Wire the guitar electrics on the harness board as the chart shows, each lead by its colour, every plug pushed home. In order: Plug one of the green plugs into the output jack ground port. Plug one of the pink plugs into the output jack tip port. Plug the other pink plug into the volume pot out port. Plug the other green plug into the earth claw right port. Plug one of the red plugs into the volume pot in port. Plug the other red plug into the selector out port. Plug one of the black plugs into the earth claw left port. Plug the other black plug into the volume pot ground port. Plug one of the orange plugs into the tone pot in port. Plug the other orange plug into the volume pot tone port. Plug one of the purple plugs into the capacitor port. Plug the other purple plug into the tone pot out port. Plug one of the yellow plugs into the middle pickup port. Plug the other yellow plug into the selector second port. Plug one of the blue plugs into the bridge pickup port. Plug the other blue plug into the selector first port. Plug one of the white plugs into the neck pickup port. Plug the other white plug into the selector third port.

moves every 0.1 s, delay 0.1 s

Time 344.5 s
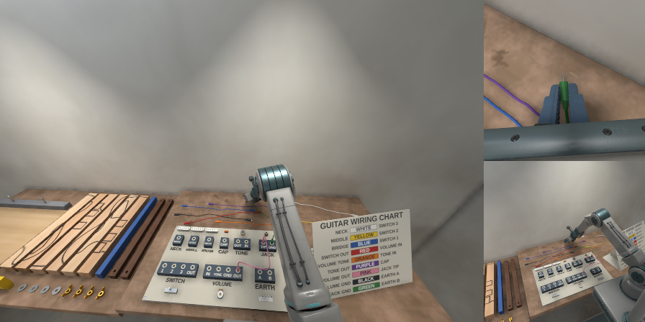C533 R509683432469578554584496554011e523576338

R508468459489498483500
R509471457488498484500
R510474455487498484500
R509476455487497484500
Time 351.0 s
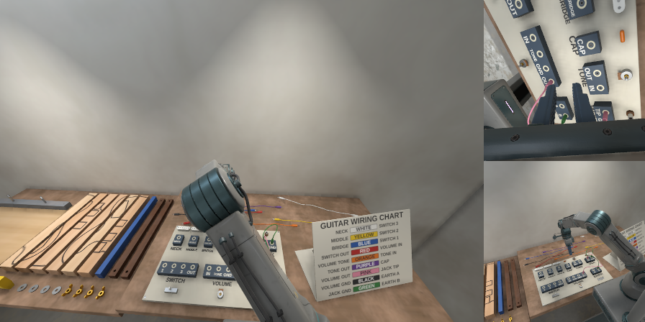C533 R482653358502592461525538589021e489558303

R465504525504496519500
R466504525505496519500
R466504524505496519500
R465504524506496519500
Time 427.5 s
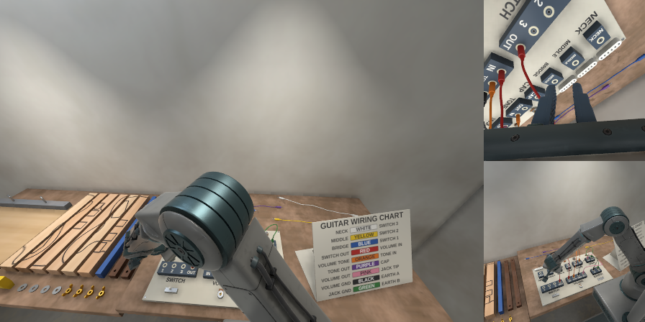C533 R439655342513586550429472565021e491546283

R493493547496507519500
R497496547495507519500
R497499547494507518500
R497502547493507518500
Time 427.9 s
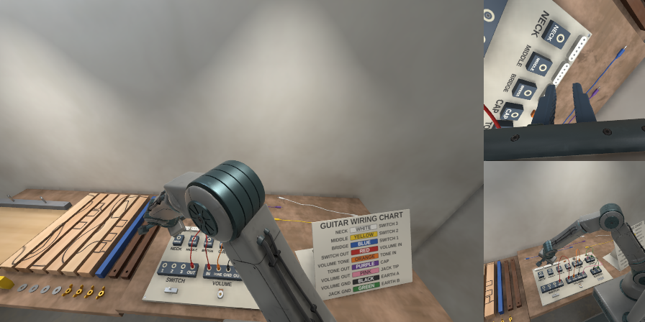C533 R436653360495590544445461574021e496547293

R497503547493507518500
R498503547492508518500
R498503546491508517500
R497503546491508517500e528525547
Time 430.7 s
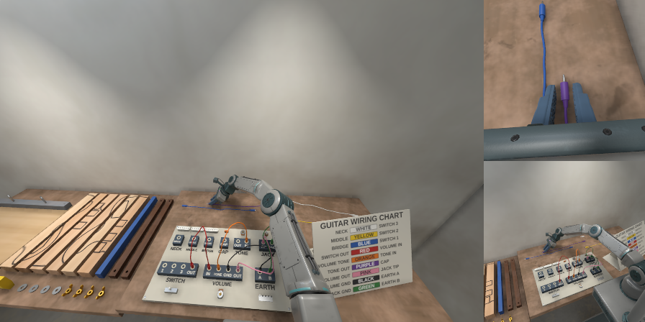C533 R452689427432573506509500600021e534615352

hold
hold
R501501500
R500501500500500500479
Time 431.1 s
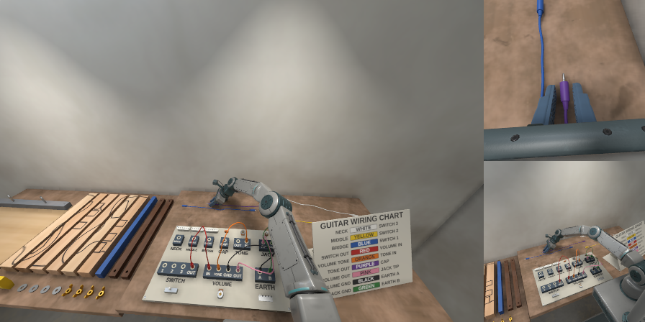C533 R451692427432573507509500600021e533618352

hold
hold
hold
hold
hold
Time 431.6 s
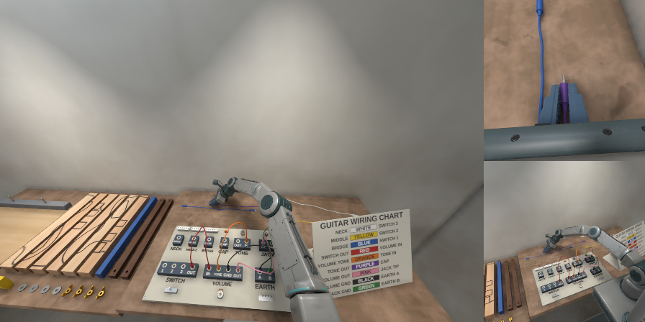C533 R451692427432573507510500600010e533618352

R500487499499500496500
R500473498497500492500
R499462497495500487500
R500464493494501483500
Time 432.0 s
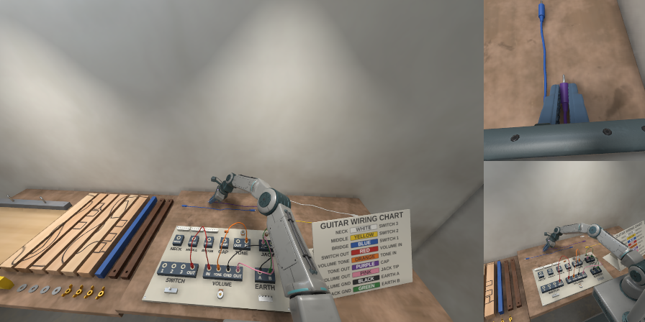C533 R451685427437577505510502600010e531613352

R501471485494501480500
R502478475494502480500
R504486469494502480500
R506490467494502480500
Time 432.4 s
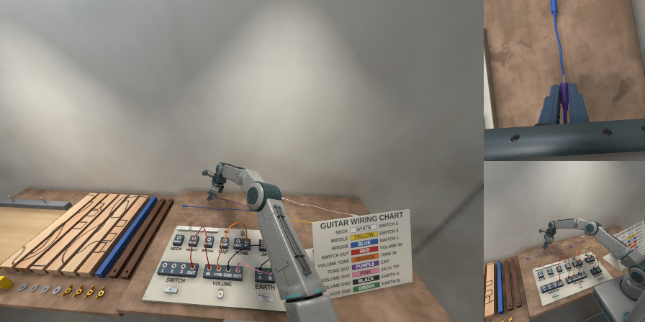C533 R452675419459591499513507599010e520601348

R506494466494501480500
R505495466495502480500
R504496466495502480500
R504496466495502480500e478489486
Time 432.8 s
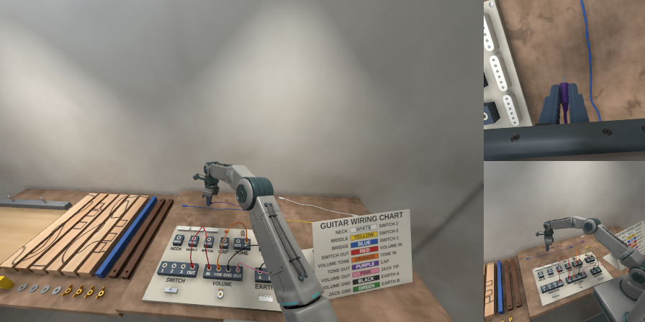C533 R454672406485599493518509598010e511590342

R505497466495502480500
R505497466496502480500
R505497465496501480500
R505497466497501480500
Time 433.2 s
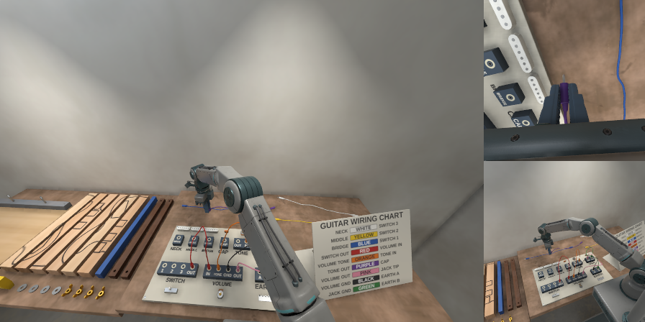C533 R456671392512598487524509597010e502586336

R506498467497502480500
R507499467497502479500
R509501467497502479500
R511503468497501479500
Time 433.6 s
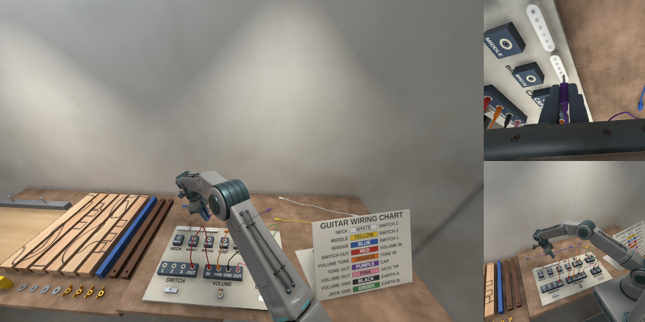C533 R459670379539591483528506596010e493585330

R515505471497501480500
R520507475498501480500
R527509478499502482500e493504496
R533510480499501486500
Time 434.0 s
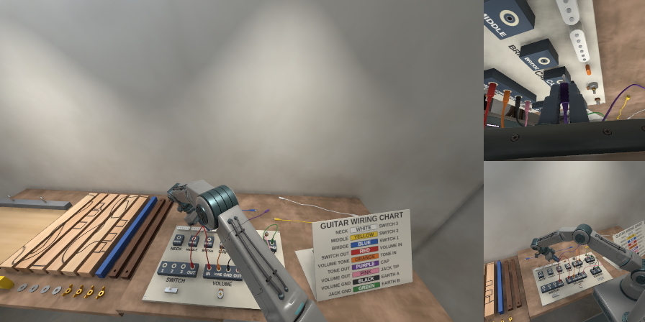C533 R465673368562576480531500595010e485587325

R537509483499501492500
R535507487
R523504493
hold
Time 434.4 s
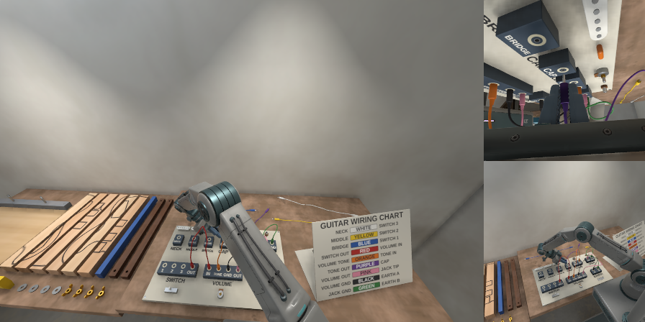C533 R479676362569569479532498595010e487583325

hold
R499500499
hold
hold
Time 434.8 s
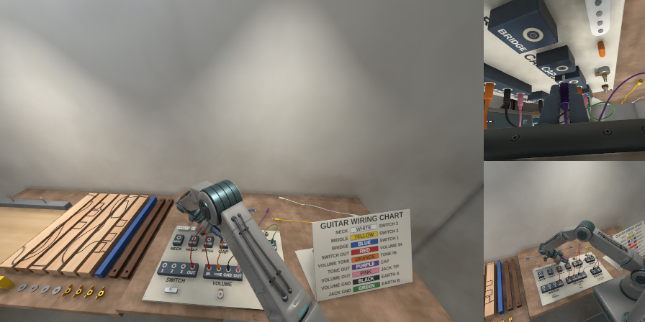C533 R480676362569569479532498595010e488582325

hold
R500502500498499501500
R501504500497499501500
R501506501497500501500
R501506501
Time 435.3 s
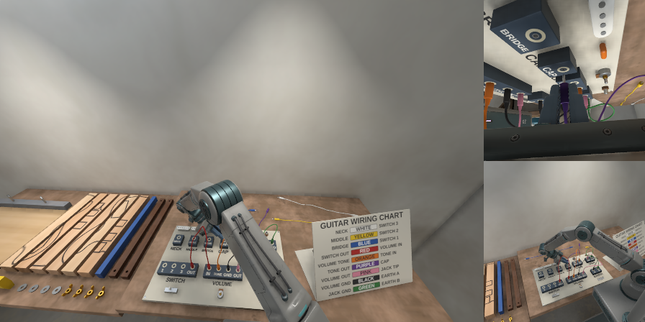C533 R480677362569569478531500595010e488582325

R500507500
R500508500
R500509500
R500511500
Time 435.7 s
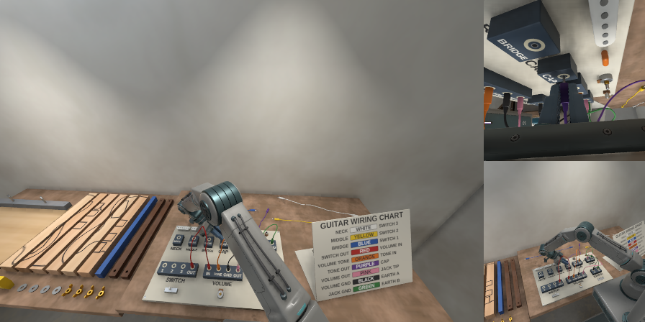C533 R480680362568569477531501595010e487585326

R502512500
R503513499
R503511499
hold
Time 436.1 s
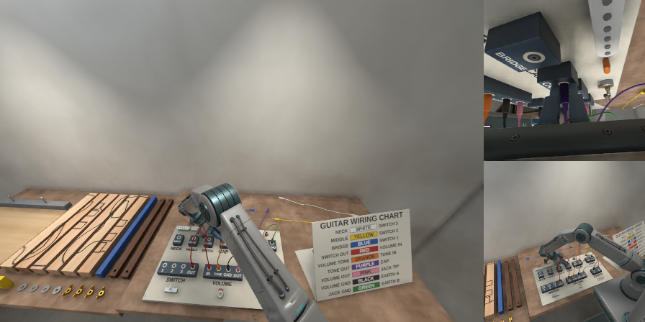C533 R480682362569569476531501595010e487587327

hold
R501505500
R500501500500499500511
R500500500
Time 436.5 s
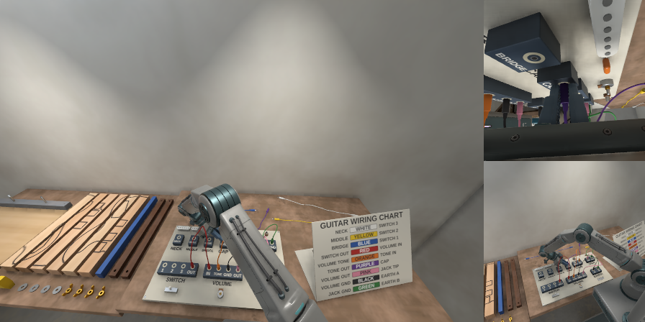C533 R480682362569568476531501595011e486587327

hold
hold
R498497501
R488487504
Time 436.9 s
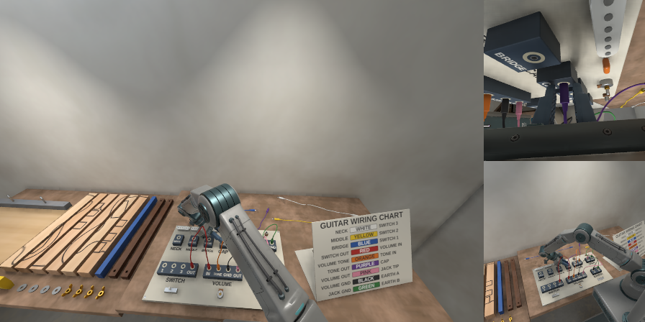C533 R480682362569568477530501595021e486587326

R478475508500500501500e498501499
R475467510497496502500
R479466511494492504500
R486468509491487505500
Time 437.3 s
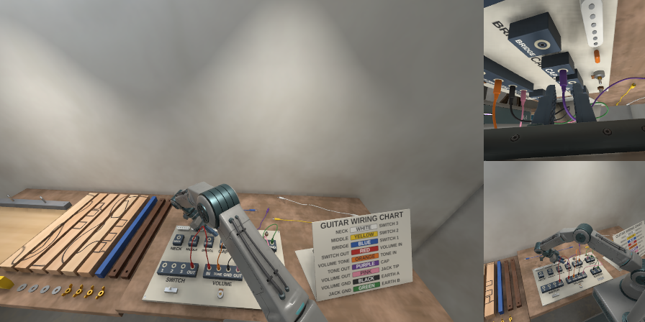C533 R472672365569569478527504596021e486586326

R492471508490485506500
R497473507489484506500
R499474506489484506500
R502473506490484506500
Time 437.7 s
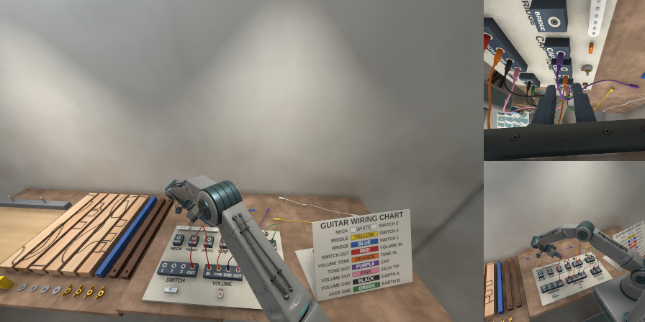C533 R469660368567572482506519598021e487582324

R505474506490483506500
R507474506490483505500
R508474505489483505500
R508474505489483505500
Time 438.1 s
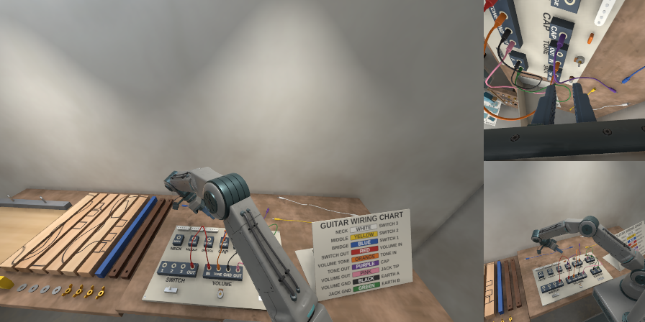C533 R471650370565575487481532593021e492575323

R509474505490483505500e517482498
R508474504490483504500e517483498
R508474505490483504500
R508475505490483504500
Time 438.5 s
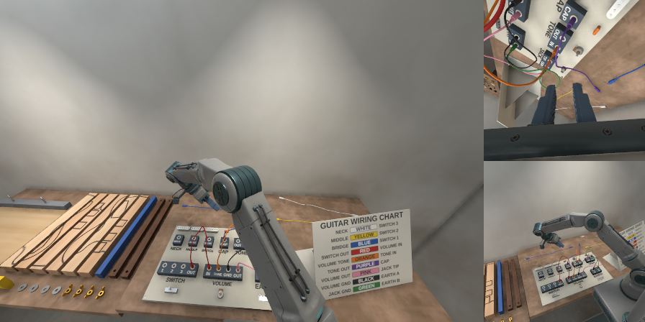C533 R474640372563577491458543580021e498567322

R508474505491482504500
R509474505491482503500
R509474505491482503500
R510475506490483503500
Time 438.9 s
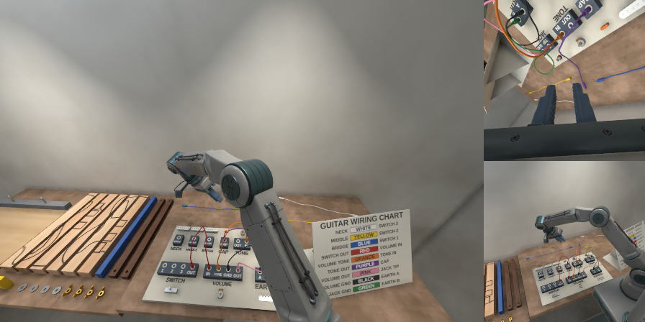C533 R477629374561580497438550561021e504561320

R511475507490482503500
R513477508491482502500
R514479509492482502500
R517482510491482502500
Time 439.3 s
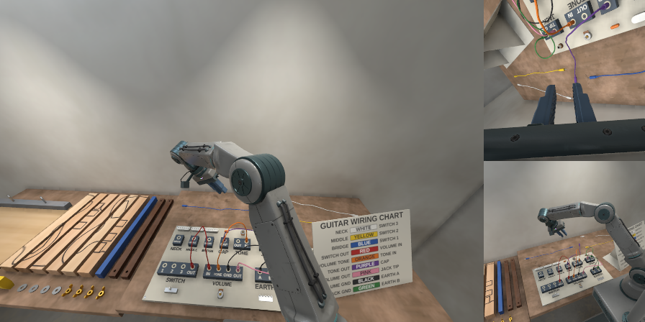C533 R482620377558581501424554537021e510556317

R519484511491481502500
R521486512491481502500
R522488512492481501500
R523493513492482501500
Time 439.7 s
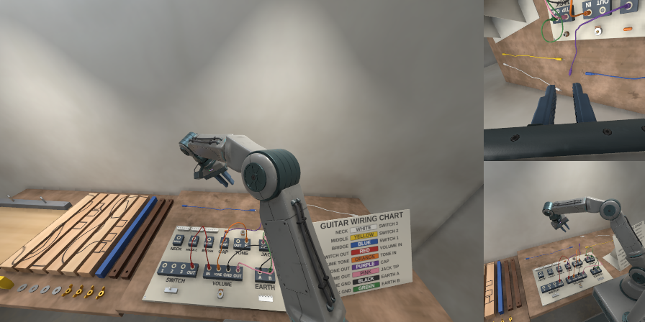C533 R489614381555584506416554509021e516552316

R523495513492482501500
R523497514492481501500
R524498514493480500500e520495499
R525500514493481500500
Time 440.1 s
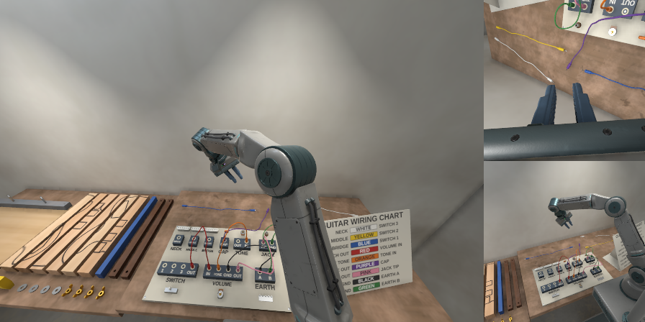C533 R499612387552585510417553481021e523549315

R524500514493481500500
R523500513493481500500
R523500513493481500500
R524501513493481499500
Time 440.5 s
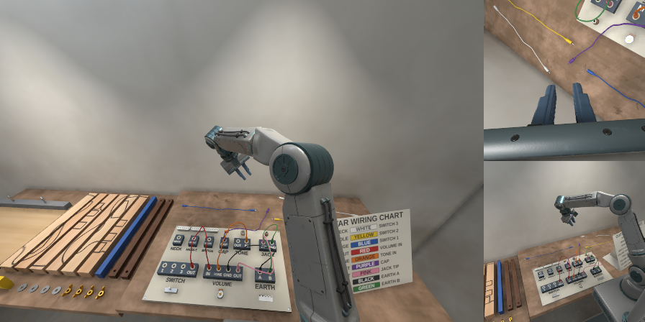C533 R508612392549586515426550455021e531547314

R524502514493481499500
R523504514493480499500
R523507513494480499500
R522511512494481498500
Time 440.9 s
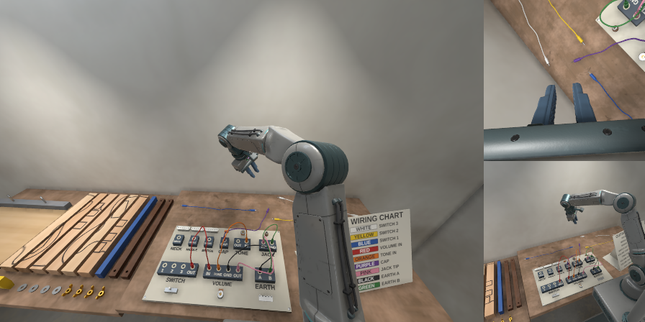C533 R518613398545587519442545432021e537547314

R520514511494481498500
R517518510494480498500
R515520508495480498500
R512523506495481497500
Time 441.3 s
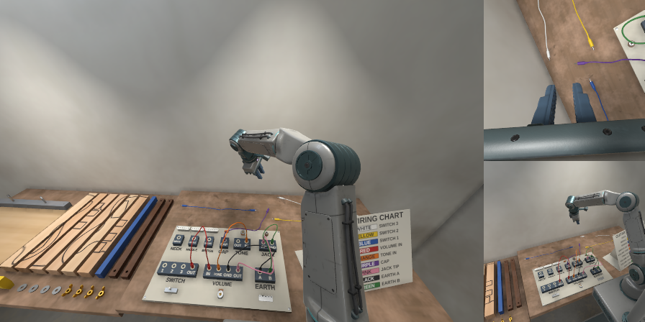C533 R525619402542588524465540415021e542547314

R509524505495481497500
R506526504495480497500e513505505
R506526503495480497500
R505527502495480497500
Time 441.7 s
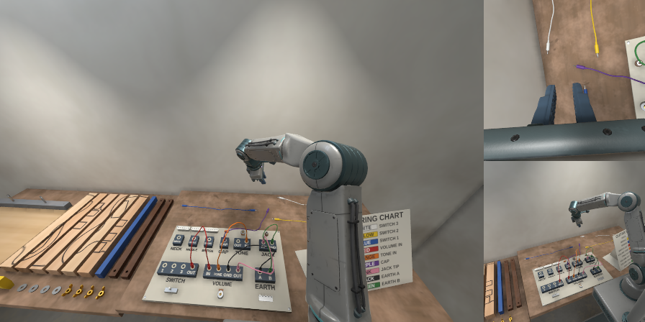C533 R529629405538588529491535407021e547548316

R504527503495481497500
R503527502496481496500
R504527502496480496500
R504526502496480496500
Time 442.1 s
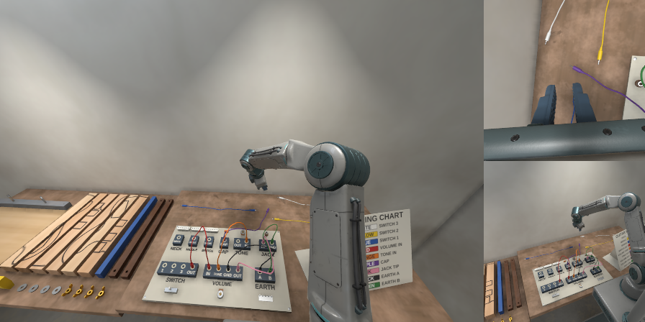C533 R530640406535588533518528406021e551550318

R505526502496481496500
R504527502497481495500
R504527502497480495500
R504526502497480495500
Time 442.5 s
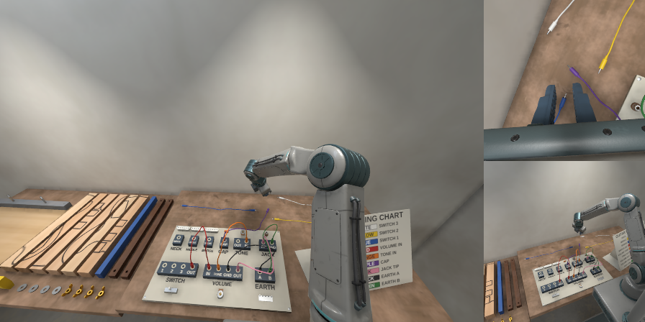C533 R532651407531587538545521413021e553553321

R505527502497481495500
R504527502497481494500
R504527502497480494500e509512510
R504526502498480494500
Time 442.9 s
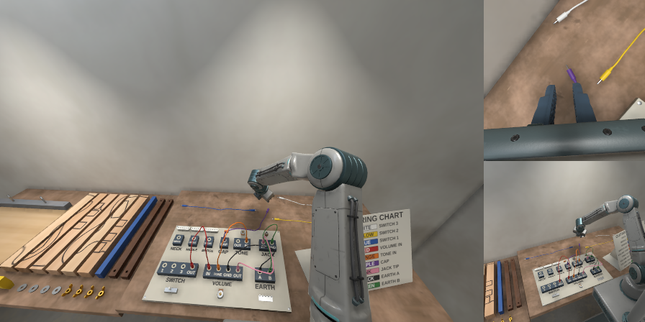C533 R533661408527587541568513428021e556557324

R505526502498481494500
R504526502498481494500
R503527502498481494500
R504529502499484495500
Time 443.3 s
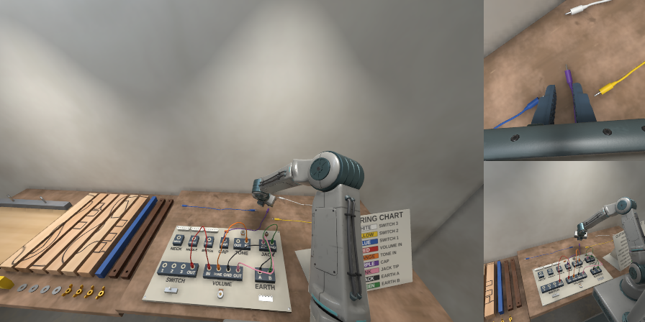C533 R535672409523586545586505449021e559562328

R504528502499489496500
R502519502500494498500
hold
R501500500
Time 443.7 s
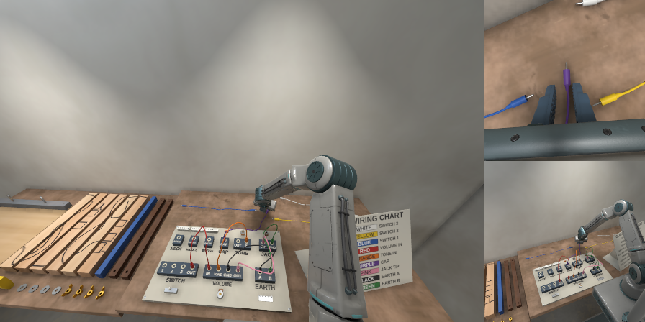C533 R536681409520586548592500461021e559567332

hold
hold
R504506505500502500500
R507512510500503500500e504514509
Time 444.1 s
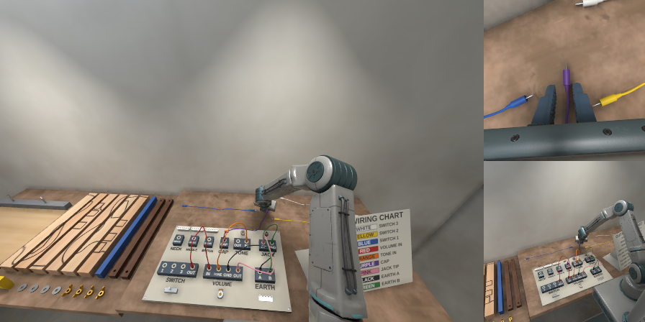C533 R537681410520585548592500461021e559567332

R508519513500503500500e504519512
R507519512500503499500e502519512
R505519507
R502516504
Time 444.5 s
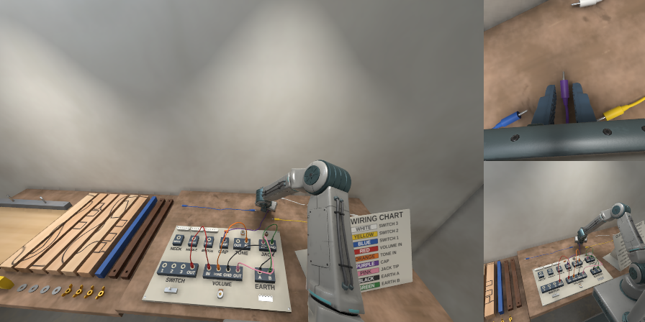C533 R539688414523585547590499457021e560573336

R501511502
R500505501
hold
hold
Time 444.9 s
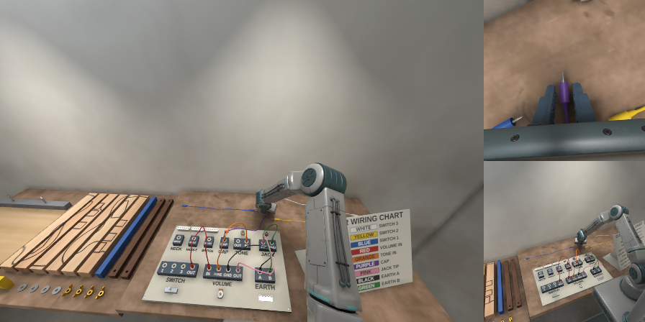C533 R540692415523585547590499457021e560577339

R500500499500500500479
hold
hold
hold
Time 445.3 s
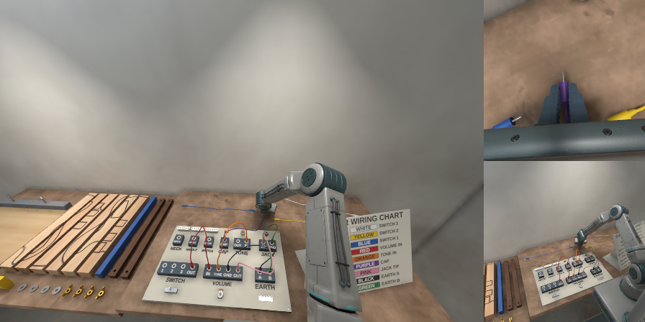C533 R540692415523585547590499457010e560577339

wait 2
R498487498497499501500
R496474495493499501500
R493465492488499500500
R491468488483498500500
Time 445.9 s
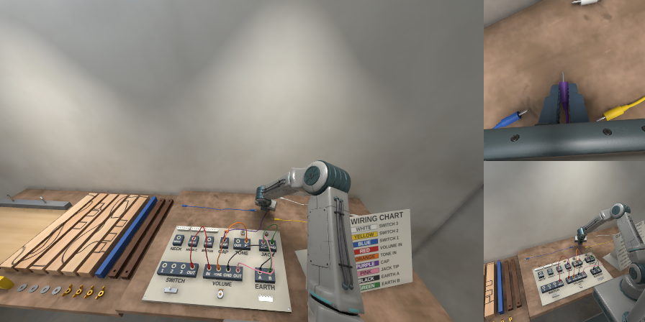C533 R539686414522588542591497458010e560574337

R488470486481497501500
R487472484480497502500e511501498
R485473482480497503500e508504500
R484475481480497503500e504505502
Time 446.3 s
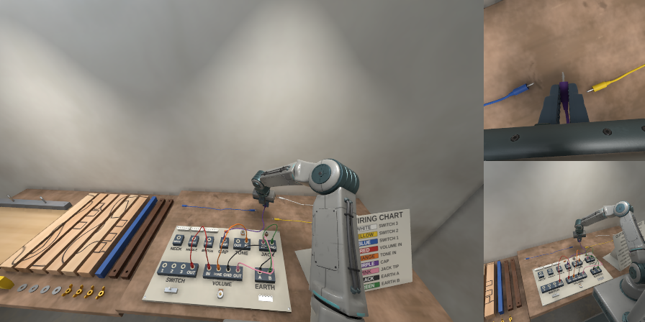C533 R534674408520596519592488463010e563571334

R483477480481497503500e499505503
R483478479481497502500e496506505
R482480479481497503500
R481480480481497504500
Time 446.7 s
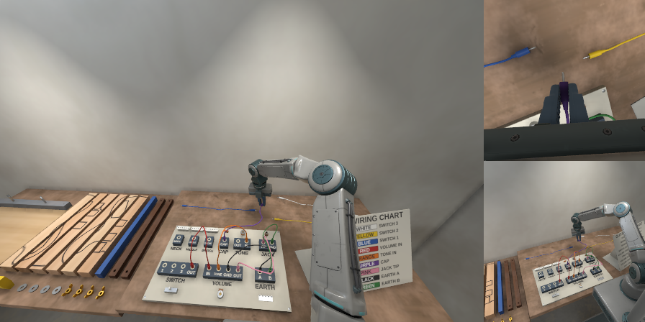C533 R528664399516598493594483471010e564573335

R479483480481497504500
R477485480481497504500
R475490481481497505500
R474493483482497505500
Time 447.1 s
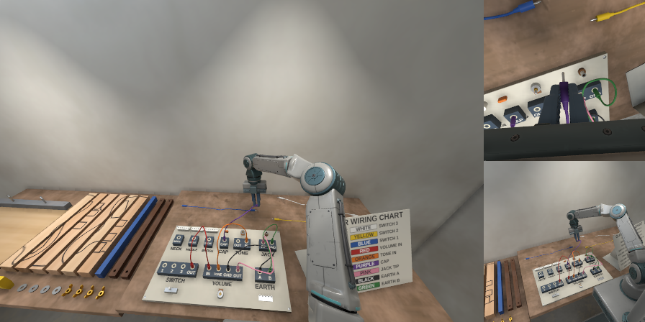C533 R519658391511594468596482480010e560577339

R472499484482497506500
R470504486482498506500
R472509487481498506500
R474513487482498506500
